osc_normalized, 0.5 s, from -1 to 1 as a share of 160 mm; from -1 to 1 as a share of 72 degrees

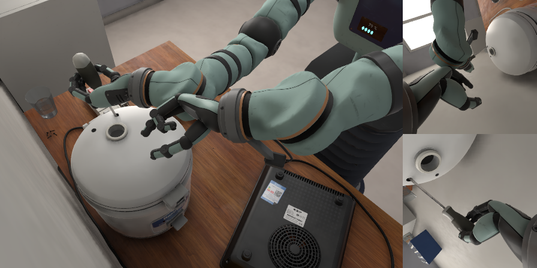R 715 -266 389, -4 -100 -6, 99 -3 -17, 23, tips 12 20 104, 20 56 105, 4 56 104. L 723 -45 427, 85 -25 -47, 28 96 0, 15, tips 13 -20 104, 13 -59 105, 5 -37 62. Camera 834 185 778, -39 -45 -80, -76 65 1

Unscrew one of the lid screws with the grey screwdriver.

[-0.071, -0.004, -0.005, 0.022, -0.032, 0.161, 0.79, 0.000, 0.000, 0.000, 0.000, 0.000, 0.000, 0.000, 0.000, 0.000, 0.000, 0.003, 0.000, 0.000, 0.000, 0.000, 0.63, 0.000, 0.000, 0.000, 0.000, 0.000, 0.000, 0.000, 0.000, 0.000]
